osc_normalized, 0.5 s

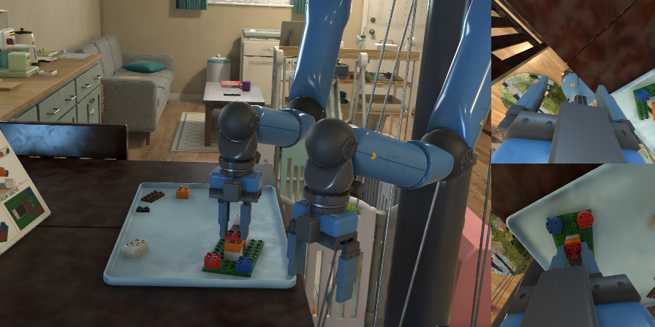R 486 -58 72, 0 0 -100, 63 -78 0, 31. L 536 218 100, 0 0 -100, 0 -100 0, 94. Base. Camera 1182 784 547, -62 -73 -29, -77 64 4

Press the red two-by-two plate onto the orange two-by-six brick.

[-0.007, -0.008, -0.012, 0.008, -0.002, -0.001, 0.56, 0.000, 0.000, 0.000, 0.000, 0.000, 0.000, -1.00, 0.000, 0.000, 0.000]
